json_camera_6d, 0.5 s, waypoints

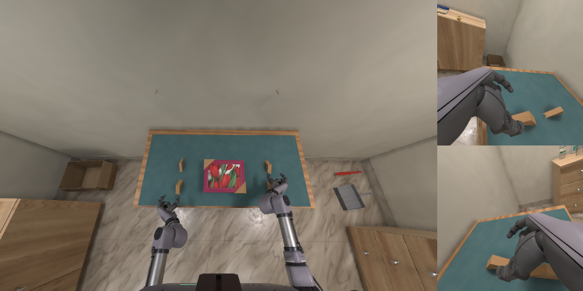R 328 175 849, -4 -52 85, 99 12 12, 40, tips 15 8 124, 24 84 125, 5 43 74, -11 40 66, -27 38 59. L -261 288 797, 11 -47 87, 99 -4 -15, 42, tips 15 -7 125, 24 -84 125, 5 -43 74, -11 -40 66, -27 -38 59. Base. Head 0 67. Camera 956, 0 -39 -92
{"right": {"position": [0.328, 0.175, 0.849], "rotation": [0.165, -0.845, -0.509, 0.985, 0.119, 0.122], "gripper": 0.040, "thumb": [0.015, 0.008, 0.124], "index": [0.024, 0.084, 0.125], "middle": [0.005, 0.043, 0.074], "ring": [-0.011, 0.040, 0.066], "little": [-0.027, 0.038, 0.059]}, "left": {"position": [-0.261, 0.288, 0.797], "rotation": [-0.106, -0.879, -0.464, 0.988, -0.040, -0.150], "gripper": 0.042, "thumb": [0.015, -0.007, 0.125], "index": [0.024, -0.084, 0.125], "middle": [0.005, -0.043, 0.074], "ring": [-0.011, -0.040, 0.066], "little": [-0.027, -0.038, 0.059]}, "base": [0.000, 0.000, 0.000], "head": [-0.001, 1.168]}

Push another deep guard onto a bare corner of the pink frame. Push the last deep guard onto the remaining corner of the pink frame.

{"right": {"position": [0.328, 0.145, 0.925], "rotation": [0.166, -0.845, -0.509, 0.985, 0.120, 0.122], "gripper": 0.015, "thumb": [0.015, 0.025, 0.124], "index": [0.022, 0.063, 0.125], "middle": [0.005, 0.043, 0.074], "ring": [-0.011, 0.040, 0.066], "little": [-0.027, 0.038, 0.059]}, "left": {"position": [-0.250, 0.261, 0.875], "rotation": [-0.106, -0.879, -0.464, 0.988, -0.040, -0.151], "gripper": 0.017, "thumb": [0.015, -0.022, 0.125], "index": [0.022, -0.063, 0.125], "middle": [0.005, -0.044, 0.074], "ring": [-0.011, -0.040, 0.066], "little": [-0.027, -0.038, 0.059]}, "base": [0.000, 0.000, 0.000], "head": [0.000, 1.168]}
